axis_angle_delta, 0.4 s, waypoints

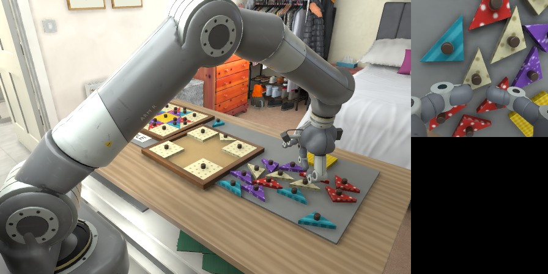R 692 -212 59, 11 11 -99, 69 70 16, 16, tips 0 -21 158, 30 125 157, 0 18 160, -30 125 157. Base. Camera -46 -461 533, 67 59 -44, 66 -75 -1

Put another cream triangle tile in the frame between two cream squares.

position: -0.1 0.1 -1.5; gripper: 1.6; thumb: 0.0 -0.1 0.0; index: 0.0 0.0 0.0; middle: 0.0 0.0 0.0; ring: 0.0 0.0 0.0
base: 0.0 0.0 0.0
